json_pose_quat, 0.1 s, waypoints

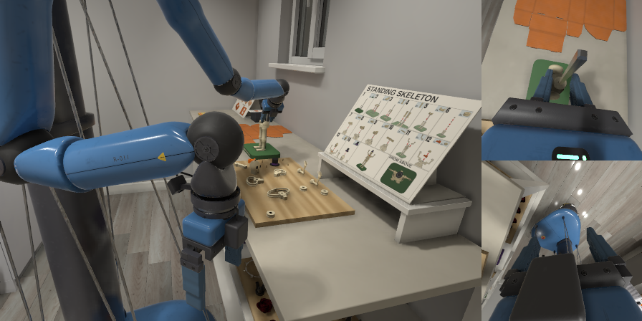R 306 -235 138, -1 0 -100, -38 -92 0, 94. L 350 793 177, -25 63 -74, 93 36 0, 36. Base. Camera 381 -577 466, -11 93 -35, 99 12 2
{"right": {"position": [0.306, -0.235, 0.138], "rotation": [0.002, 0.981, -0.196, -0.003], "gripper": 0.094}, "left": {"position": [0.350, 0.793, 0.177], "rotation": [0.299, -0.525, -0.770, -0.204], "gripper": 0.036}, "base": [0.000, 0.000, 0.000]}

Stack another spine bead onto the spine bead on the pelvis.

{"right": {"rotation": [0.001, 0.982, -0.190, 0.000]}, "left": {"position": [0.351, 0.783, 0.207], "rotation": [0.298, -0.526, -0.770, -0.204]}}
